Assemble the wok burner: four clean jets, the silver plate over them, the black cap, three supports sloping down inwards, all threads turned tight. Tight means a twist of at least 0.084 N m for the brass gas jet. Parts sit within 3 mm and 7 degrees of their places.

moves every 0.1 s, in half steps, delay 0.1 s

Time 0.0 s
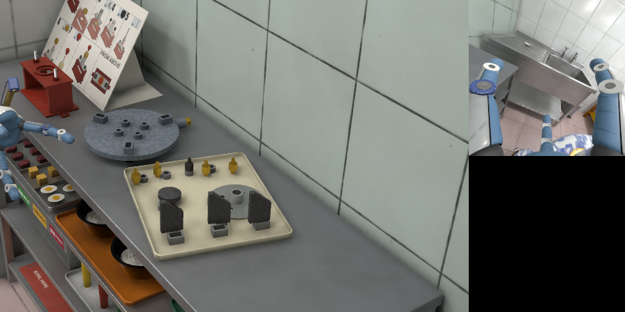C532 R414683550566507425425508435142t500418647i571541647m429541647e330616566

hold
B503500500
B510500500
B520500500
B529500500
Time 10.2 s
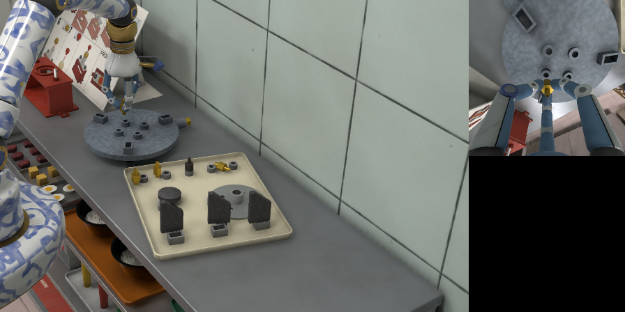C532 R441727686500600501440501420012t500487646i512508646m488507646e410633617

R503522503
R501520501499500499500
R501518499
R501514499
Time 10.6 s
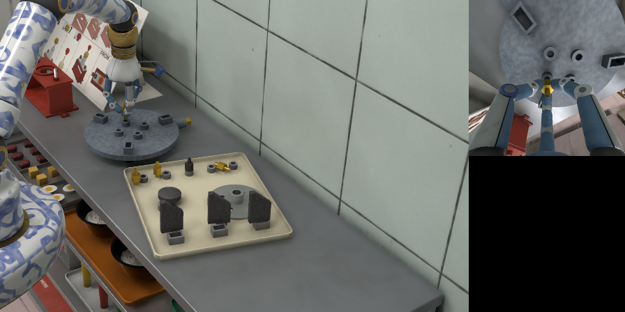C532 R441732686501600500440501420012t500487646i512508646m488507646e411636619

R500512500
R500508500
hold
hold
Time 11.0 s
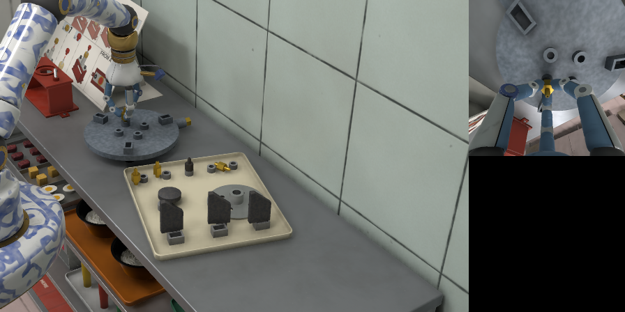C532 R441733686501600500440501420012t500487646i512508646m488507645e411636619

R500504500500528500500
R501504499500558500500
R501504499500586500500i476485482
R501504499500604500500
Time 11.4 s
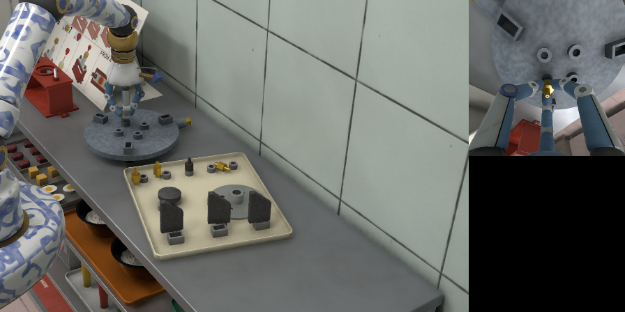C532 R441733686501600501415501447012t500487646i512508646m488507645e409636620

R501504499499612499500
R501504499499614499500
R503504500500614500500
R503504500500616500500e472510515
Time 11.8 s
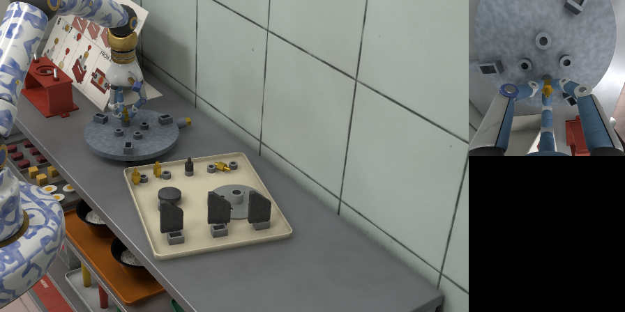C532 R441733686501600501401501515012t500487646i512507646m488507645e405637621

R503504500500616500500
R503504500499616499500
R503504500499614499500m522486484
R503504500500614500500
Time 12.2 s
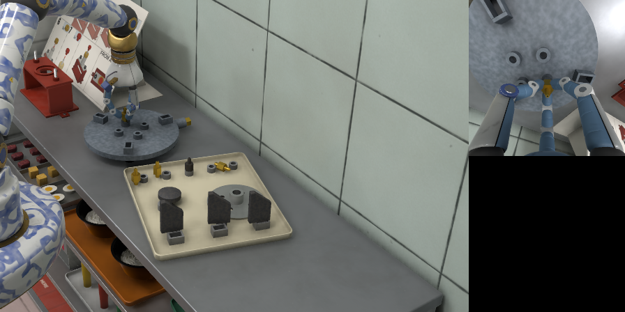C532 R441733686501600500453500588012t500487646i513507646m488508645e399639624

R503504500500614500500e473514513
R504504501500614500500
R504504501499614499500
R506504500501614499500
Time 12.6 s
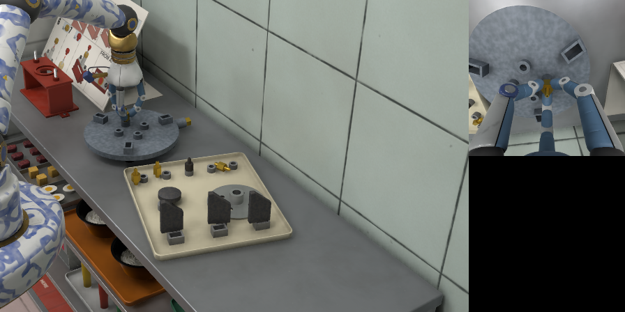C532 R441734686501600500533500594012t500486646i513507646m488507645e394642626

R506504500501616499500e475516512
R506504500500616500500
R506504500499614499500
R506504500499614499500
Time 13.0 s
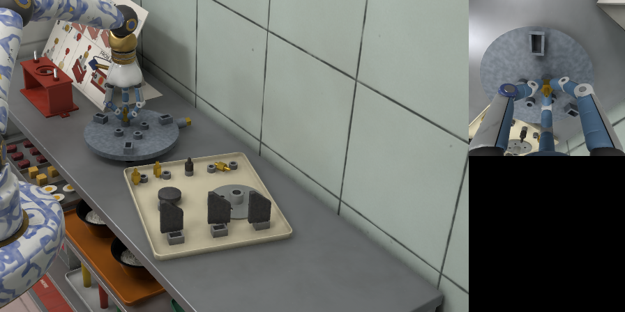C532 R440734686500600500592500540012t500486646i513506645m488506645e389645629

R506504500501614499500i475488483m522487485e478520512
R506504500501614499500
R507504501500616497500
R507504501499614499500
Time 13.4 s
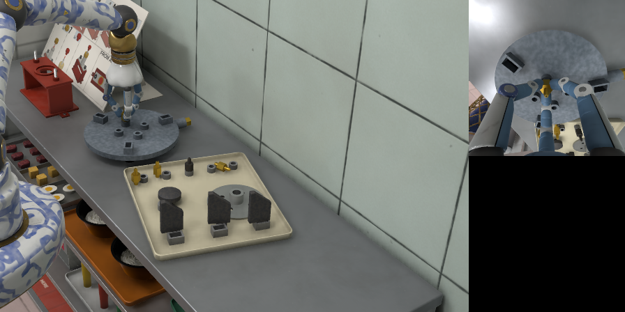C532 R440734686501600500591500459012t500485646i512507645m487506645e385649631

R508502500500614500500e483526512
R507502498501614499500i478487484
R506504500500616497500
R506502500499616499500
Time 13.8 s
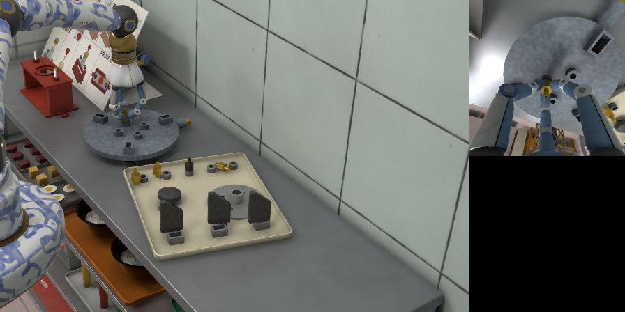C532 R440734686501600501532500405012t500486646i511508645m486505646e381653632

R508502500500614500500t500521488i479486484m525489484e489524509
R508502500501614499500t500516492i484488489m520491489
R508502500500614497500t500505498i495495497m508496497
R506502500499608499500t500498500i501499500m500499500
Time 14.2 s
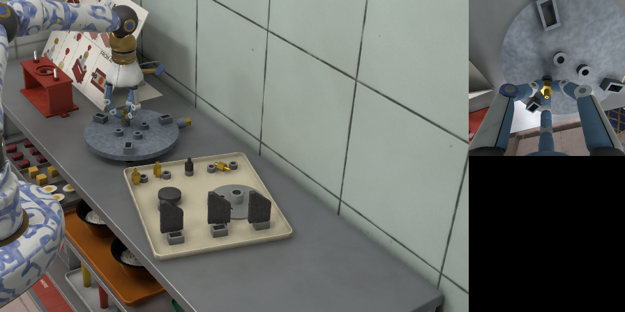C532 R440734686501600501453501412013t500487646i511509645m485507646e379657634

R506502500500566500500t500497500i501499500m500499500
R506500500500518500500t500497500i501499499m499499499e497512503
R506494500500484500500t500497500i502500499m499499499
R503488500500464500500t500496500i503501499m499499498
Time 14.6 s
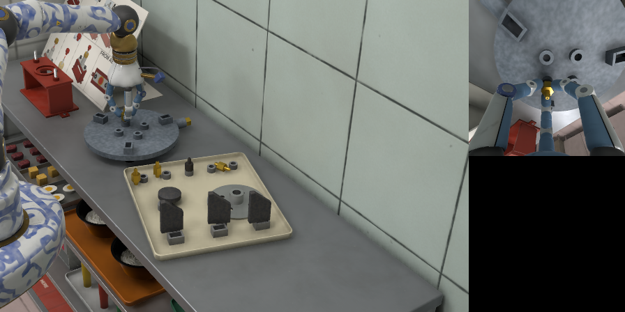C532 R441734686500600500434500425020t500483646i513510645m482509647e379659634

R503486500501438499500t500497500i503501500
R500490500500416500500
R500496500499400499500i501500500
R500498500500392500500e508484494
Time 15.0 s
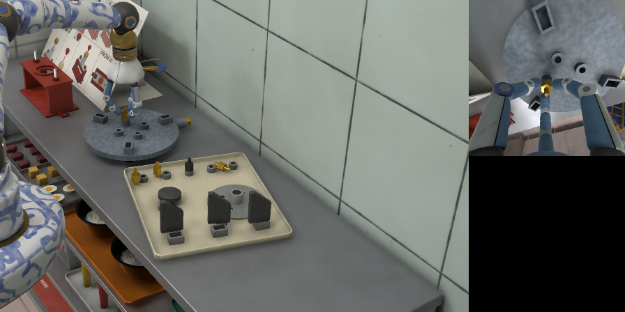C532 R441732686501600500484500401024t500480646i515510645m480507645e381654633

R499500499500390500500m502501500
R500500500500390500500
R501500499500390500500i501500501m501501501
R500498500500390500500t500499500i502500501m500502501e513482493
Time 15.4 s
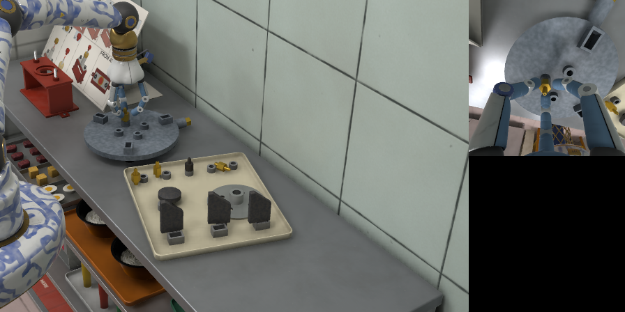C532 R441732686501600500560500420023t500480646i515510645m482508646e383650631

R499500499500390500500t500499501i503500501
R500500500500390500500t500499501
R500500500500390500500
R500498500500390500500e515486493
